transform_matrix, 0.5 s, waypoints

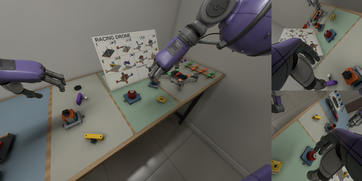R 466 -221 173, 41 -2 -91, -28 95 -15, 50, tips 15 14 124, 24 79 125, 7 79 125, -10 40 66. L 488 178 177, 36 0 -93, -23 97 -9, 49, tips 15 -15 125, 24 -79 125, 7 -79 125, -10 -40 66. Base. Head -18 43. Camera 194 -25 382, 70 -23 -68, -31 -95 0
right matrix: -0.867 -0.277 0.413 0.466 -0.315 0.949 -0.025 -0.221 -0.385 -0.152 -0.910 0.173; gripper: 0.050; thumb: 0.015 0.014 0.124; index: 0.024 0.079 0.125; middle: 0.007 0.079 0.125; ring: -0.010 0.040 0.066
left matrix: -0.903 -0.231 0.362 0.488 -0.247 0.969 0.002 0.178 -0.351 -0.087 -0.932 0.177; gripper: 0.049; thumb: 0.015 -0.015 0.125; index: 0.024 -0.079 0.125; middle: 0.007 -0.079 0.125; ring: -0.010 -0.040 0.066
base: 0.000 0.000 0.000
head: -0.314 0.751

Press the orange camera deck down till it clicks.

right matrix: -0.868 -0.277 0.412 0.466 -0.315 0.949 -0.025 -0.220 -0.384 -0.152 -0.911 0.172; index: 0.024 0.078 0.125; middle: 0.007 0.080 0.125
left matrix: -0.870 -0.223 0.439 0.488 -0.243 0.970 0.013 0.203 -0.429 -0.095 -0.898 0.217; middle: 0.007 -0.080 0.126
head: -0.312 0.750
